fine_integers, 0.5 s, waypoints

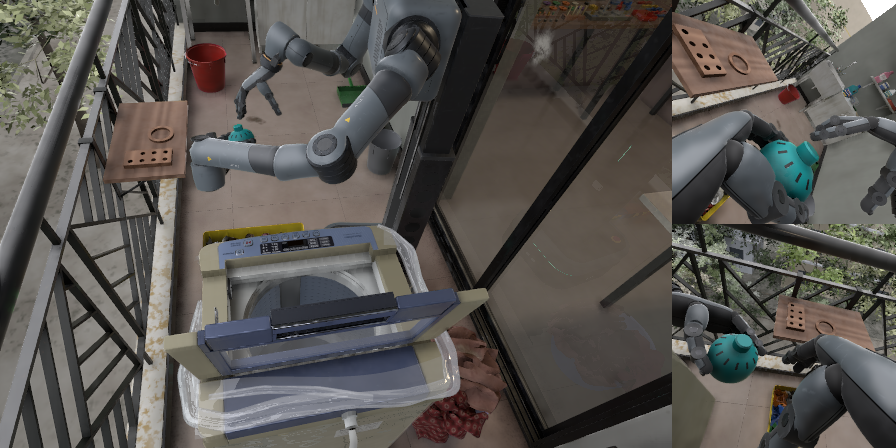R 454 21 1036, -17 34 -92, 96 -14 -23, 96, tips 17 -13 122, 29 106 123, 6 107 125, -18 107 121. L 499 109 1001, -69 -71 -14, -70 60 39, 71, tips 16 -6 124, 28 -95 127, 6 -91 124, -16 -90 121. Base. Camera 328 1046 1770, -10 -63 -77, -100 4 9
45385,2132,103644,-21141,-17698,-1268,9600,1676,-1324,12168,2908,10616,12342,560,10695,12465,-1800,10705,12073,49887,10928,100145,9807,-14182,2971,7077,1630,-592,12389,2796,-9528,12656,560,-9109,12445,-1645,-8993,12083,0,0,0

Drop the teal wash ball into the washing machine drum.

45042,896,103499,-21349,-17756,-1358,9600,1692,-1291,12142,2916,10625,12308,560,10718,12461,-1750,10716,12155,48853,24675,98683,13287,-10898,2892,5582,1766,-2491,12281,2808,-8906,12736,560,-8120,12370,-1652,-8974,12083,22,0,1
